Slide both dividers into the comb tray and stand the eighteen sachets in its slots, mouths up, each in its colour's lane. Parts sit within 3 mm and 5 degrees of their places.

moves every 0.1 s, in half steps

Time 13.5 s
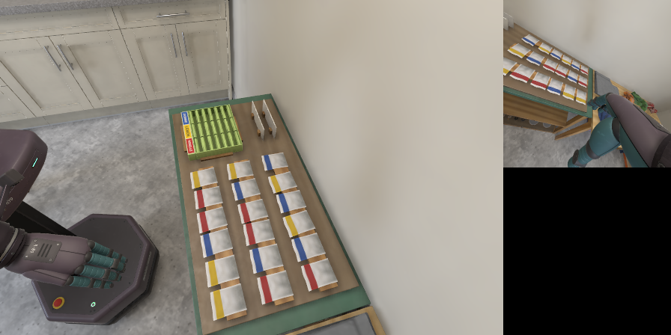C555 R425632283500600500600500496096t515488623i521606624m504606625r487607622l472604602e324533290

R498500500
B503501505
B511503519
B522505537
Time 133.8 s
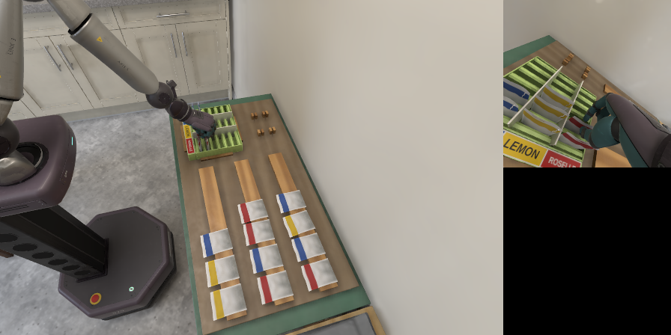C555 R463677408498600499598502519001t515539623i517566625m506545562r490542556l479542551e392549396

R499450496
R501422494i501504501
R510412473i502503500
R523420439
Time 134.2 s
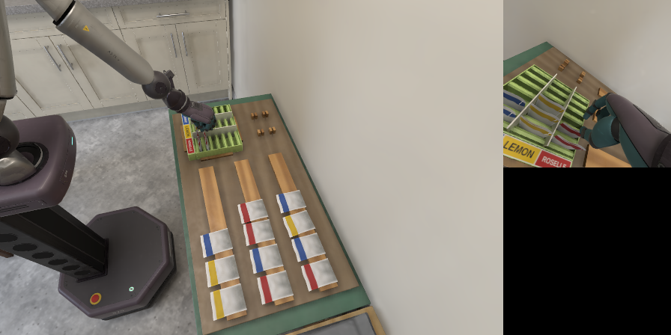C555 R464665406499600499598502519004t515539623i519570626m506545562r490542556l479542551e388543390

R538444404500500498500
R547468379501500494500i501501500
R551488370504498486500i501500500
R549500366505498480500e553498427
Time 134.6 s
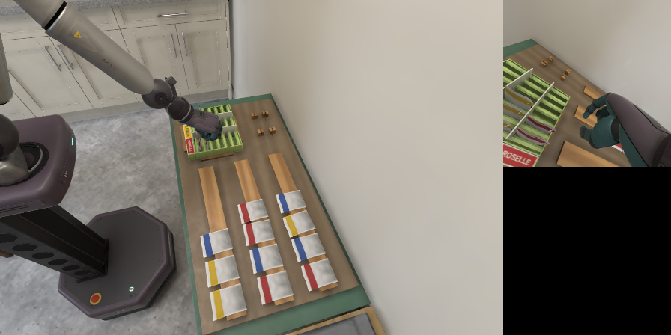C555 R472660388502600500598498519004t515539623i521571625m506545562r490542556l479542551e393537375

R549508366506496473500e557510441
R547514367507496467500e563522454
R547520367510496461500e575536456
R545526367510496457500
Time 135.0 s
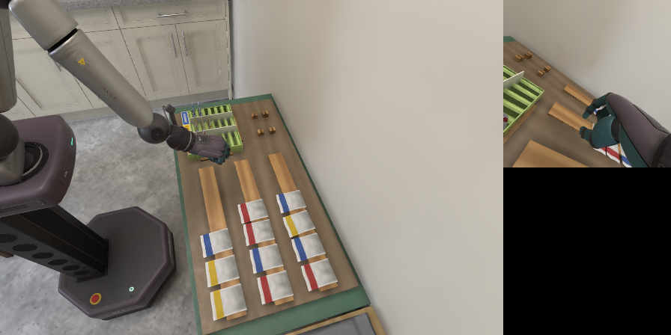C555 R481663367520598504596479521004t515539623i521571625m506545562r490542556l479542551e402539366

R543534371510494455500
R540544376513494453500
R536558388513494451500
R533570398513494451500
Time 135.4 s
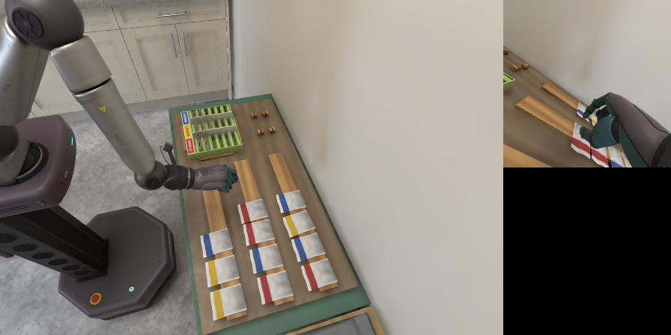C555 R488669351541591510588458521004t515539623i521571625m506545562r490542556l479542551e419552358

R528578415513494453500
R520580430512494455500
R513572449509496463500
R507558465508498471500
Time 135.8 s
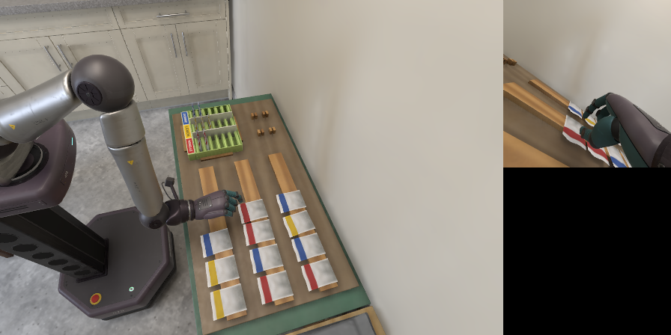C555 R493681339560578517575437521004t515539623i521571625m506545562r490542556l479542551e435575347

R503540478505498480500
hold
hold
hold
